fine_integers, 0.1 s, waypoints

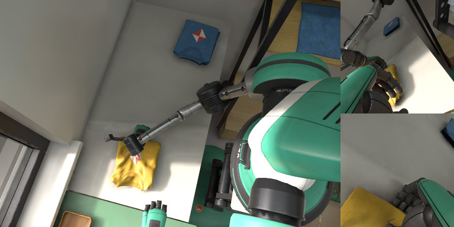R 443 -52 19, -2 20 -98, 4 -98 -20, 32, tips 15 23 124, 21 71 125, 4 69 125, -13 69 122, -28 72 109. L 276 219 149, 2 -14 -99, -10 99 -14, 28, tips 15 -25 124, 21 -68 125, 4 -69 125, -12 -69 122, -28 -71 109. Base. Camera 247 195 1199, 8 -32 -94, -97 -24 0
44282,-5244,1902,-29386,-660,245,3213,1513,2262,12439,2082,7057,12503,383,6894,12526,-1274,6887,12161,-2801,7209,10935,27554,21911,14877,-1562,31189,-2212,2813,1493,-2535,12425,2103,-6831,12523,372,-6865,12525,-1236,-6912,12171,-2771,-7110,10932,0,0,0

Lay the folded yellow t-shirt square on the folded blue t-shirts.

44227,-4678,1607,-29355,-664,279,1944,1520,2943,12442,2079,6496,12541,384,6074,12528,-1274,6063,12163,-2738,6387,10937,27664,21947,14880,-1574,31270,-2306,2818,1489,-2546,12425,2116,-6909,12487,370,-6872,12522,-1233,-6918,12168,-2773,-7024,10933,22,6,-1
